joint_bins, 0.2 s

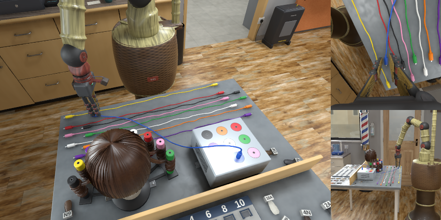R joints 38 9 51 95 -3 24 69, 392 -294 46, -1 -2 -100, 97 -24 0, 22. Torso joints 236. Base. Camera 1037 -115 674, -66 14 -74, 23 97 -2

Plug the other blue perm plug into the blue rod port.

129 133 131 125 130 122 130 42 128 128 128 128
